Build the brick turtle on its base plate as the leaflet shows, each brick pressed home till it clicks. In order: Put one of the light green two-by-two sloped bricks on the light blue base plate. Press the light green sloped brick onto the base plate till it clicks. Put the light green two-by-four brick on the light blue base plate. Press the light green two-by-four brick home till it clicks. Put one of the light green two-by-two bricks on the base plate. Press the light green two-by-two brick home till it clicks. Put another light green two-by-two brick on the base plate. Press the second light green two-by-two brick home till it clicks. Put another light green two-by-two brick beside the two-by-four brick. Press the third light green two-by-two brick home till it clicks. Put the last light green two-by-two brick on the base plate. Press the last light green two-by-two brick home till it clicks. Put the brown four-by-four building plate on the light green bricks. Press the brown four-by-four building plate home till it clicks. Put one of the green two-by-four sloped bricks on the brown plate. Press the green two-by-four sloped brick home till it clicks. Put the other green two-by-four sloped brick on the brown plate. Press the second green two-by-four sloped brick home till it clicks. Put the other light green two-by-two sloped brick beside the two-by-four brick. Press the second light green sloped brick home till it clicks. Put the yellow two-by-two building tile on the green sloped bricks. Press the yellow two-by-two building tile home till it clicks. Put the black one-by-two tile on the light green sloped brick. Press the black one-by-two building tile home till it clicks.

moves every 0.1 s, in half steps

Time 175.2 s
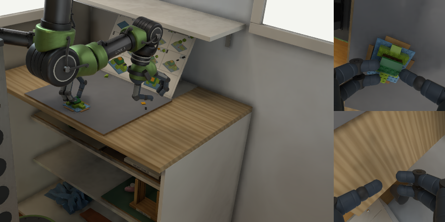C528 R503664573545587522578450537020t500481629i512518631m488518631e435611502 L430692611513598488541506591026t500523629i512478631m488481630e337609578

hold
L499504498
hold
hold
hold
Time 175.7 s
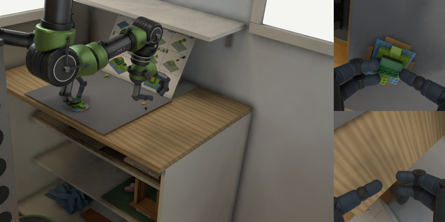C528 R503664573545587522578450537020t500481629i512518631m488518631e435611502 L430692611513598488541506591026t500523629i512478631m488481630e337609578

hold
hold
L497502499
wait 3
L499500498i500501500
Lt500500501i500501500
L499498498t500502500i500498500m500498500
Lt500503500i500497500m500497500
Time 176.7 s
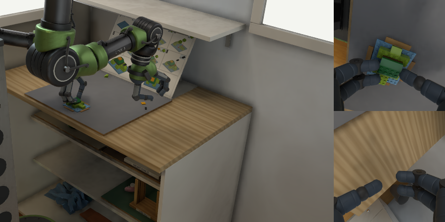C528 R503664573545587522578450537020t500481629i512518631m488518631e435611502 L430693611512598488541506591026t500523629i512478631m488481630e337609578

Lt500504500i500495500m500495500
L500498500t500505500i500495500m500493500
L500488500
L497478499500502500500m500496501
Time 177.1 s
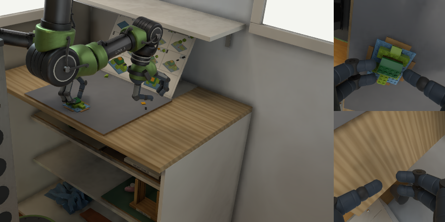C528 R503664573545587522578450537020t500481629i512518631m488518631e435611502 L430692611513598488541506591038t500528629i512473631m488474630e337609578

L485468490503510501500
L469464476507522503500
L446464460510538505500
L431470448514548508500
